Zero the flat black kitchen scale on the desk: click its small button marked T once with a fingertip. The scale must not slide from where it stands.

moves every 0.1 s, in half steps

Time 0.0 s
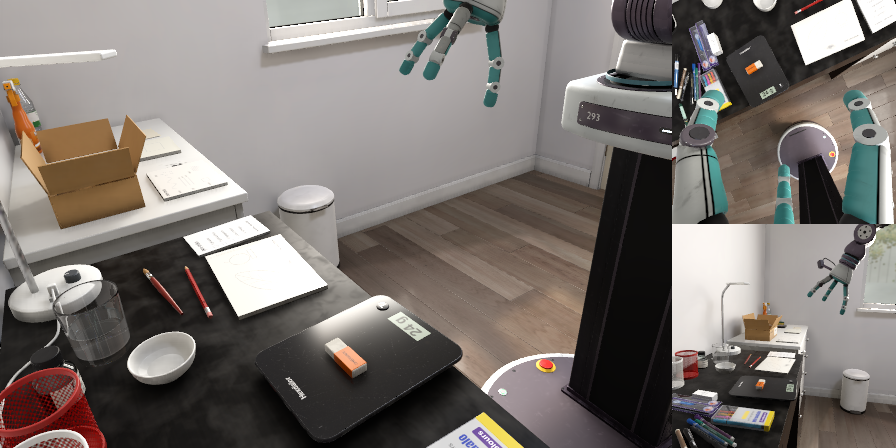C527 R533530404458590486537531588119t500431623i559534623m441534623e599445427

R499500501
Rt500506503i497498501m503498501
Rt500531508i486492506m514492506
Rt500558506i469482508m531482508
Rt500576491i460477506m540477506
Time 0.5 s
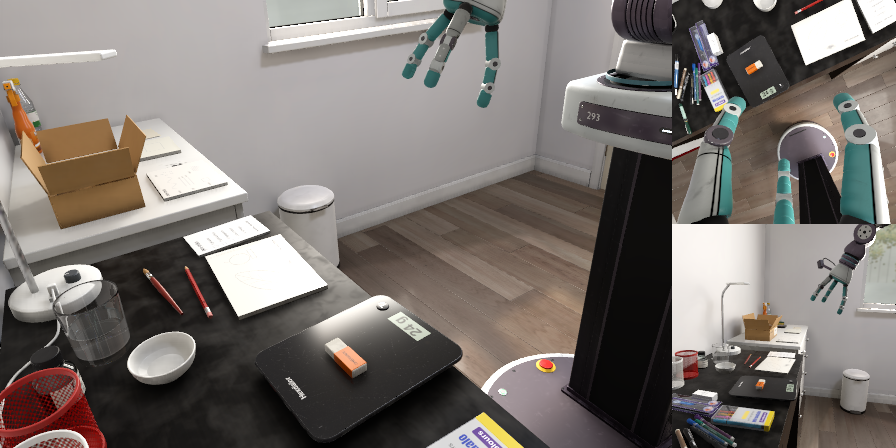C527 R533531404458590486537531588086t500460632i547527628m453527628e599445427

Rt500565480i464479501m536479501
Rt500538482i477487499m523487499
Ri496498500m504498500
Rt500505496i499499500m501499500
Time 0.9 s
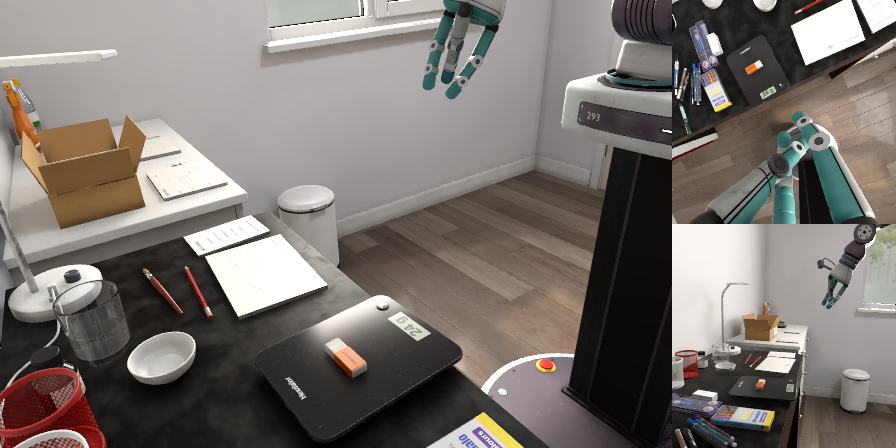C527 R533531404458590486537531588025t500523614i515508631m485508631e599445427

Rt500496503i496498493m504498493
Rt500485508i492495478m508495478
Rt500478510i498499465m502499465
Ri504502470m496502470
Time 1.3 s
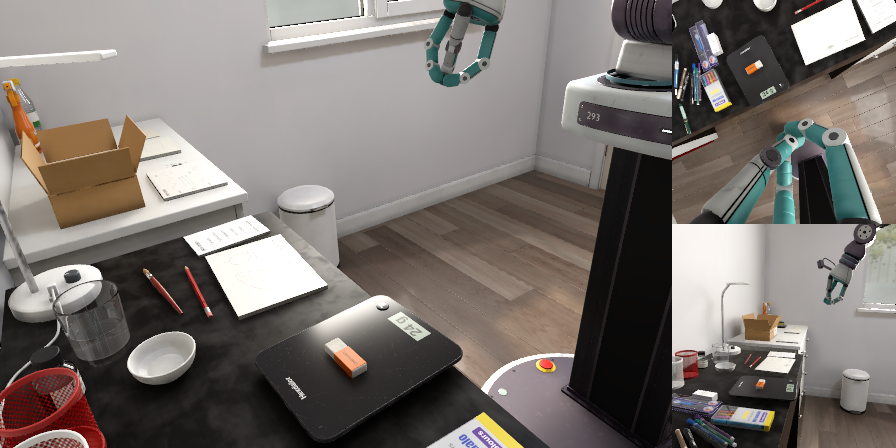C527 R533531404458590486537531588011t500518615i508505613m492505613e599445427

Rt500483508i505503479m495503479
Rt500488507i501500490m499500490
Rt500495502i503501497m497501497
Rt500497501i502501498m498501498
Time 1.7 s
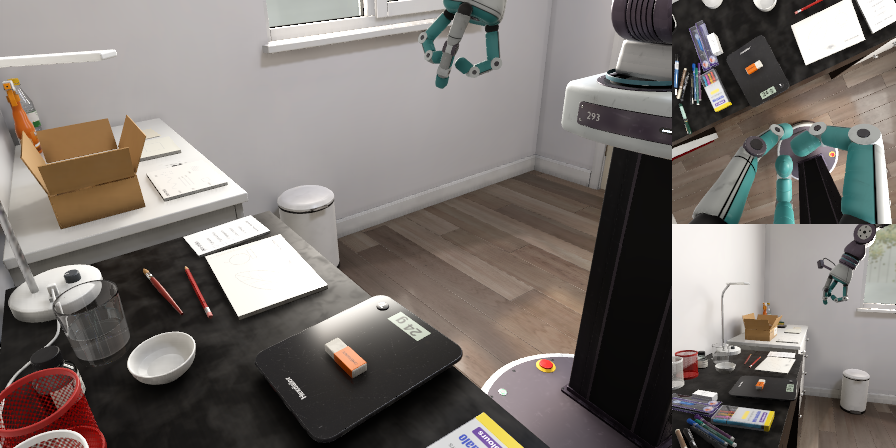C527 R533531404458590486537531588008t500503622i513507593m487507593e599445427

R496512499499502501500
R487530493494506503500
R477558486490512504500i500500499m500500499
R469582481485516507500
